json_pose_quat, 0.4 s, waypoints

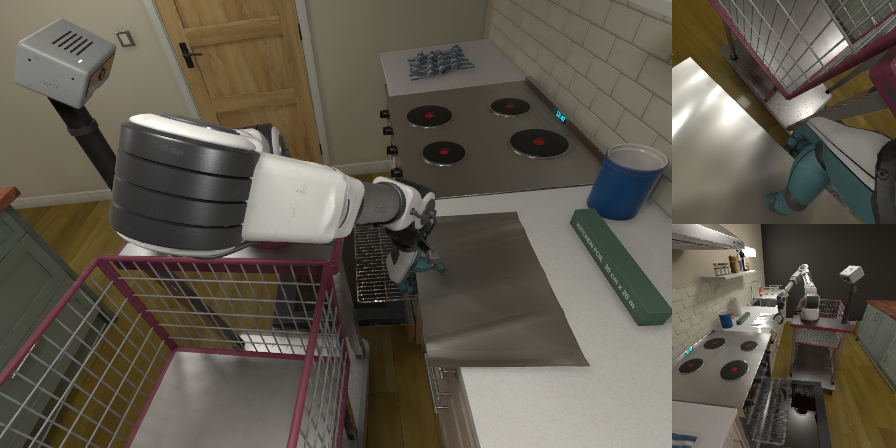R 184 -444 784, 25 -62 -75, -9 75 -65, 55, tips 15 11 124, 21 83 126, 4 80 125, -12 80 122. Camera -306 -392 1404, 72 18 -67, 13 -98 -13
{"arm": {"position": [0.184, -0.444, 0.784], "rotation": [0.104, -0.089, 0.930, -0.341], "gripper": 0.055, "thumb": [0.015, 0.011, 0.124], "index": [0.021, 0.083, 0.126], "middle": [0.004, 0.080, 0.125], "ring": [-0.012, 0.080, 0.122]}}

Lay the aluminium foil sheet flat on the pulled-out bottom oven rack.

{"arm": {"position": [0.185, -0.451, 0.783], "rotation": [0.105, -0.090, 0.925, -0.353], "gripper": 0.042, "thumb": [0.015, 0.018, 0.124], "index": [0.021, 0.075, 0.126], "middle": [0.004, 0.074, 0.125], "ring": [-0.012, 0.074, 0.122]}}
